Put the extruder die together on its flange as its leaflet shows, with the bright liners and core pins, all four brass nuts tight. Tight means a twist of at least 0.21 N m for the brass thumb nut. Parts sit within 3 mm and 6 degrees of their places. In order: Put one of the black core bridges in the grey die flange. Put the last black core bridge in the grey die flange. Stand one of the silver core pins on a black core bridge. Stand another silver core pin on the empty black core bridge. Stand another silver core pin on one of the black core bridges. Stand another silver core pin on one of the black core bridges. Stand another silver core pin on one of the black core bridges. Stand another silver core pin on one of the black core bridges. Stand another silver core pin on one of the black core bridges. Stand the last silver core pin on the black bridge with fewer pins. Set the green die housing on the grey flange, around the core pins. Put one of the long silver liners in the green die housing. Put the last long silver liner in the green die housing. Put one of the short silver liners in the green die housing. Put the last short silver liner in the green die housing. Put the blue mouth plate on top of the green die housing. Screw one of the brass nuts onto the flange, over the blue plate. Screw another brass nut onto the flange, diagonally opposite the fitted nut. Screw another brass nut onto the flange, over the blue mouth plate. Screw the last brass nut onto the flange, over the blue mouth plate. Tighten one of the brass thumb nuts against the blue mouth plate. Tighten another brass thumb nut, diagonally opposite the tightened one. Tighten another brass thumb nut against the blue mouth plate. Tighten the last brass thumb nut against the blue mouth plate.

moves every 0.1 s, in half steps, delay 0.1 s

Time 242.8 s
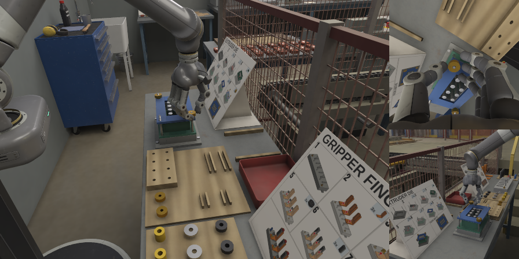C532 R493609456500600500424500435033t500472676i530522677m500529678r470522677e408489454

R500500500500384500500i500503501r500504501
R500500500500384500500i500503501m500499500
R503498499500388500500m500499500
R501498498500390500500
R500500500500390500500
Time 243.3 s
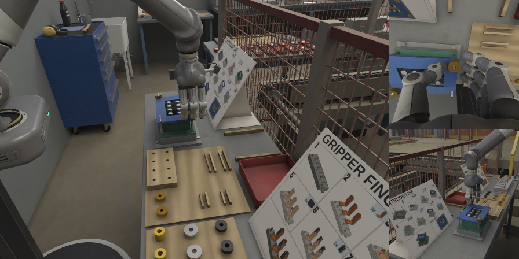C532 R494609456500600500525500403033t500471675i530526678m500528678r470527678e413484442

R500500500502390501500
R500500500502390501500
R500500500500388500500
R500500500500388500500
R500498500500390500500
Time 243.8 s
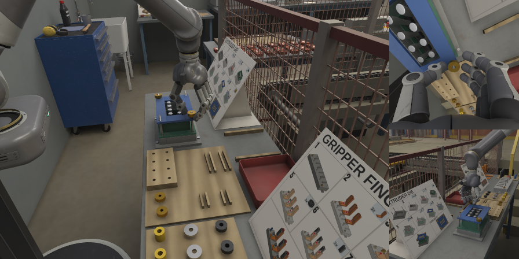C532 R494609456500600500597500475033t500471675i530527678m500527678r470527678e418481432

R500498500500390500500
R500500500500390500500
R500500500500390500500
R500500500500390500500
R498500499500390500500
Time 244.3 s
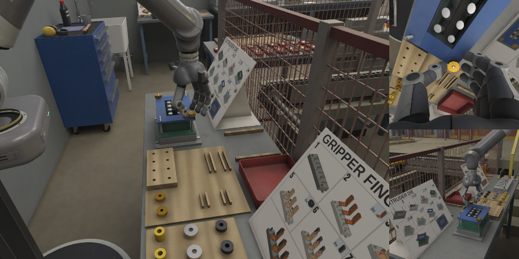C532 R494609456500600500569500572033t500471675i530527678m500527678r470527678e421481423

R498502499500390500500
R500500500500390500500
R500500500498392499500
R500500500498394499500
R497500501499396502500
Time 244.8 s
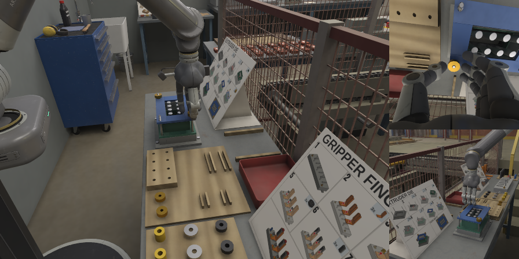C532 R494609456500600500471500596033t500471675i530527678m500527678r470527678e425481415

R500500500499396502500
R501500498500394500500
R500500500500394500500
R500500500500394500500
R500500500500398500500
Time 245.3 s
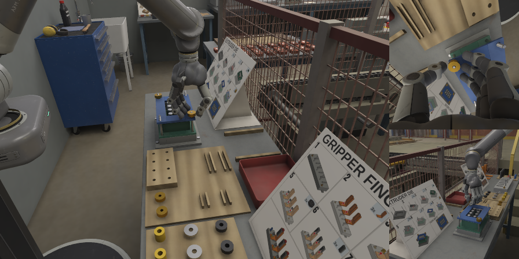C532 R493609456500600499403500526033t500471675i530527678m500527678r470527678e429483408

R500500500500432500500
R500500500502474501500
hold
R500500500500500500500
Rt500502500i500498500m500498500r500498500
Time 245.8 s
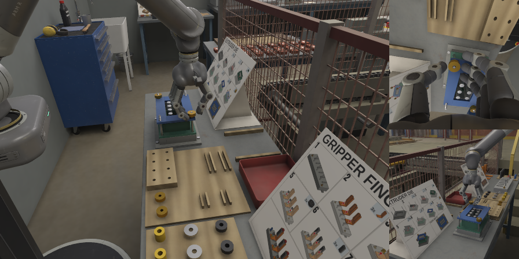C532 R493609456500600500403500475033t500471675i530527678m500527678r470527678e431484404

R500500500500506500500t500504500i500496500m500495500r500495500
R500500500500516500500i500496500
R500500500500540500500t500504500i500496500m500495500r500495500
R500500500500568500500t500501500i500499500m500499500r500499500
R500500500500588500500t500508497i500497499m500495498r500496498
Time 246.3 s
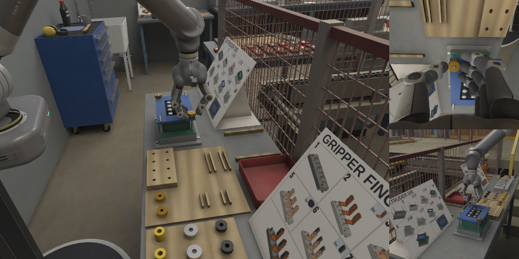C532 R493609456500600500400500497026t500474676i530522678m500524678r470521678e430483405

R500500500500600500500t500516494i500493498m500492497r500493497
R500500500500604500500t500518493i500492497m500490496r500492497
R497498501500606500500t500517494i500493498m500488497r500493499
R496498503500606500500m500487496r500496499
R496498503500606500500t500514495r500498500
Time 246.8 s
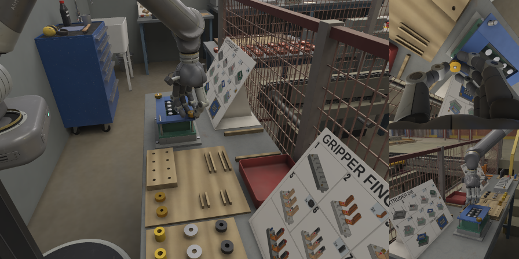C532 R494610455500600500441500581022t500479674i530514675m500525678r470513675e427482412

R497498505500606500500t500512496m500487496r500500501e482496536
R499498506500608500500t500510497i500501501m500488497r500501501
R500498504500610500500t500509497i500502501r500502501
R500500504500610500500t500509497i500502501m500490497
R500500504500610500500t500507498i500503501m500492498r500503501
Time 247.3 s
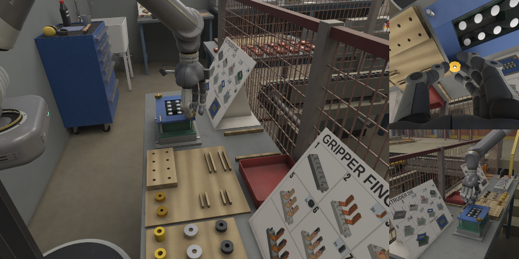C532 R493610455500600500540500592023t500478675i530514676m500524678r470513676e423481420

R503500504500612500500
R503500504500612500500t500506498i500502501
R501500503500610500500m500493498r500502500
R502500501500610500500i500501500
R502500501500612500500
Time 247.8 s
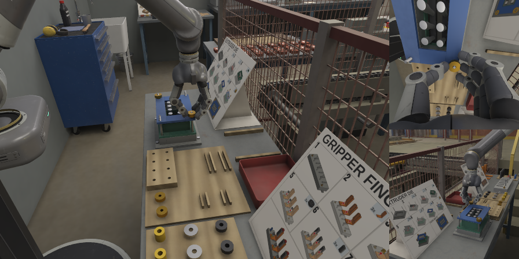C532 R493610455499600500599501510023t500476676i530517677m500523678r470516677e419481428

R502500501498612499500
R502500501498610499500
R503500499501610498500t500508497r500499500
R503500499501612498500t500509497i500499500m500492498r500498500
R503500499500612500500
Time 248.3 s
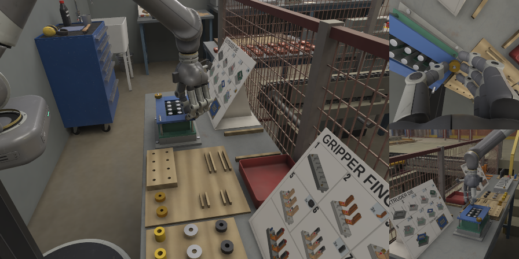C532 R493610456500600501557501418023t500477676i530517677m500523678r470516677e416482437

R501500498500612500500
R501502498500614500500
R501502498499616502500t500508498
R501500498499616502500t500507498r500501500
R499502497498616499500
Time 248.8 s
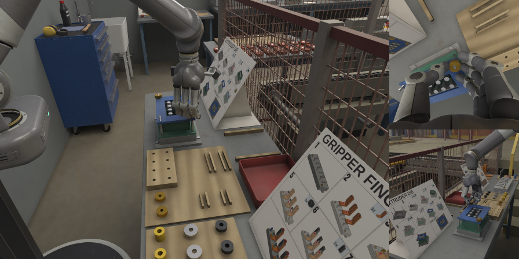C532 R493610456500600501453500412023t500477676i530516677m500524679r470515677e411486447

R499502497498616499500t500506498i500501500m500492498
R498500499500618500500
R498502499500616500500t500506498
R498502499500590500500
R498500499499542502500
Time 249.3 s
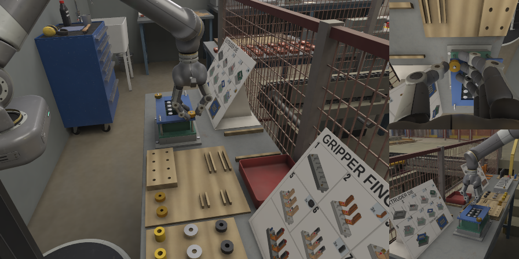C532 R494610456501600500400501501023t500477676i530517677m500523679r470516677e406494461

hold
R498502499500500500500
hold
hold
R498500499500492500500t500504499m500496499
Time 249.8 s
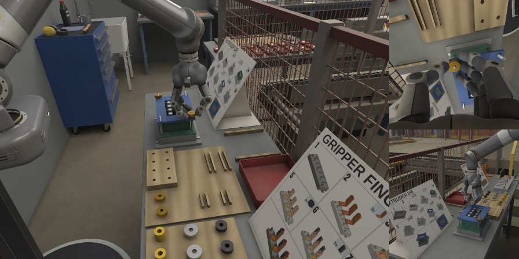C532 R494610456500600500401500512023t500476676i530517677m500523679r470516677e405496463

R498500499500478500500t500501500m500500501
R498502499500454500500t500498500i500502500m500502500r500502500
R498502499500428500500t500497500i500503500m500503500r500503500
R500500500500404500500t500496499i500505500m500504499r500505500
R500498500500388500500t500496500i500506501r500508501
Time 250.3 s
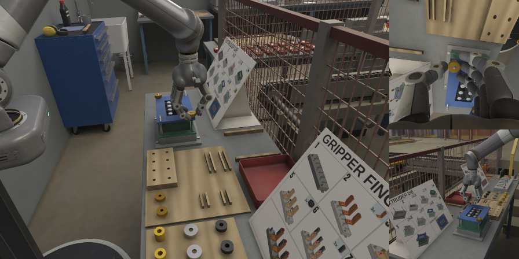C532 R493610455500600500405500469029t500473676i530519677m500525679r470518677e407493459

R500498500500384500500i500506501r500507501
R500498500500384500500t500499500m500500499r500506501
R502498501500384500500i500503501m500499500
R501500498500384500500
R501500498500386500500
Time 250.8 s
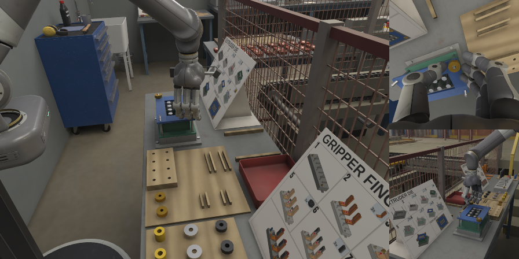C532 R493610456500600500486500401033t500471676i530526678m500527678r470526678e412486446

R500500500500388500500
R502498501500390500500
R500500500500390500500
R500500500502390501500
R500500500499390502500
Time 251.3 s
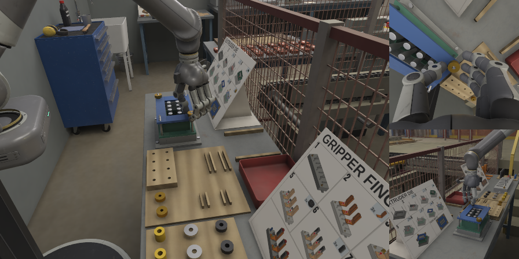C532 R494610456500600500580500441033t500471676i530526678m500527678r470526678e416482436

R500498500500390500500
R500500500500390500500
R498500499500390500500
R500500500500388500500
R500500500500390500500
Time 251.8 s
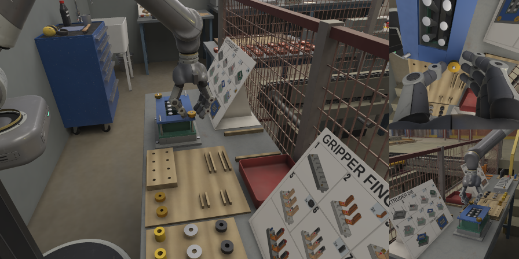C532 R494610456500600500591500541033t500471676i530526678m500527678r470526678e420481427

R500500500499390502500
R500500500499390502500
R500500500500390500500
R498500499500390500500
R498498499500392500500
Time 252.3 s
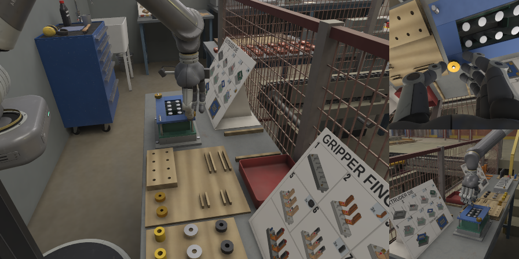C532 R494610456500600500508500600033t500471676i530526678m500527678r470526678e424481419

R500500500500394500500
R500500500500394500500
R500500500500394500500
R500500500500394500500e511504481
R500500500500394500500
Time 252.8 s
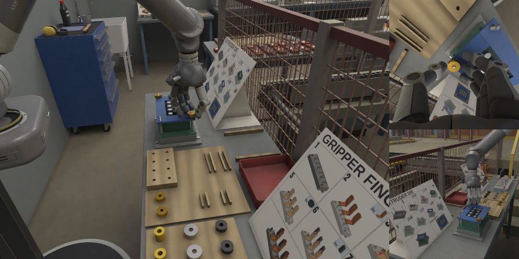C532 R493610456500600500419500559033t500471676i530526678m500527678r470526678e427482411

R500500500500394500500
R499500497500396500500
R500500500500420500500
R500500500500462500500
hold
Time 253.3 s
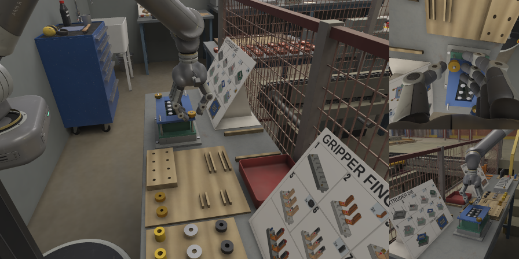C532 R493610456500600500403500476033t500471676i530526678m500527678r470526678e430484405

hold
R500500500500508500500t500504500i500496500m500495500r500497500
R500500500500520500500t500505500i500495500m500494500r500496500
R500500500500546500500t500505500i500495500m500494500r500496500
R500500500500572500500t500505500i500496500m500499499r500496500
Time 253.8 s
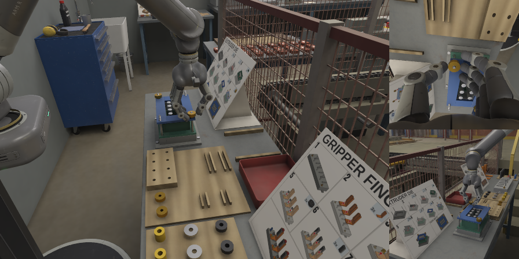C532 R493610456500600500401500486026t500474676i530523678m500524679r470524678e430484405

R499500502500590500500t500503499i500498500m500497499r500499500
R499500502500602500500t500510496i500496498m500493497r500496498
R500500500500606500500t500516494i500493497m500489497r500494498
R500500500500606500500t500514494m500490497r500495498
R497498501500606500500t500514495m500489497r500496499
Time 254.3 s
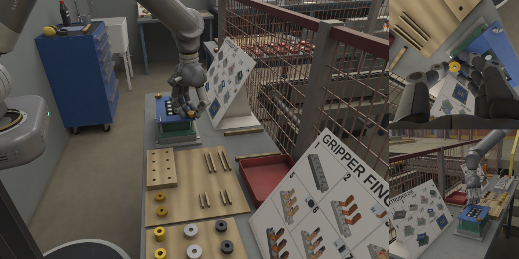C532 R494610455500600500429500570023t500477675i530516676m500523678r470518676e427482411

R496498503500606500500t500512496m500488497
R498498504500606500500t500511496r500499500
R498498504500608500500m500489497r500501500
R499500502500610500500t500510497i500501501m500490497r500501501
R501500503500610500500
